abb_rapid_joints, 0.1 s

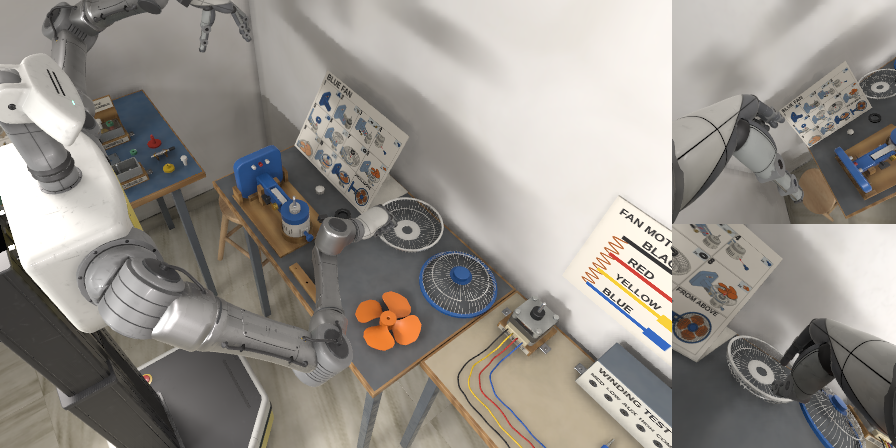R joints 38 30 -64 87 -22 -56 89, 733 -91 894, 50 1 -87, 87 2 50, 15, tips 15 28 134, 16 73 136, 7 47 80, -11 43 71. L joints 45 87 -8 130 84 -93 52, 529 385 1314, 0 0 -100, -100 0 0, 104, tips 9 10 133, 25 -112 135, 7 -113 135, -11 -113 131. Torso joints 813. Base. Camera 122 -718 1959, 36 52 -77, 83 -56 1
T_ROB_R: MoveAbsJ [37.8,29.7,-64.4,86.6,-22.4,-56.5,88.7], vmax, fine, tool0;
T_ROB_R: g_MoveTo 15.0;
T_ROB_R: Set_thumb [14.9,28.5,133.9];
T_ROB_R: Set_index [16.2,72.6,135.6];
T_ROB_R: Set_middle [7.0,46.8,80.4];
T_ROB_R: Set_ring [-10.7,43.4,71.4];
T_ROB_L: MoveAbsJ [44.6,87.4,-7.7,129.7,84.3,-92.6,52.4], vmax, fine, tool0;
T_ROB_L: g_MoveTo 103.7;
T_ROB_L: Set_thumb [8.8,9.9,133.1];
T_ROB_L: Set_index [24.9,-112.5,134.8];
T_ROB_L: Set_middle [6.5,-112.6,135.3];
T_ROB_L: Set_ring [-11.4,-113.3,131.3];
Set_torso [813.4];
Set_base [0.0,0.0,0.0];

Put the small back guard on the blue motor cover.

T_ROB_R: MoveAbsJ [36.4,27.7,-64.4,81.9,-26.2,-54.2,91.2], vmax, fine, tool0;
T_ROB_R: g_MoveTo 14.9;
T_ROB_R: Set_thumb [14.8,28.4,133.9];
T_ROB_R: Set_index [15.7,72.9,135.7];
T_ROB_R: Set_middle [6.9,46.8,79.5];
T_ROB_R: Set_ring [-10.7,43.2,71.9];
Set_base [0.0,-0.1,0.0];
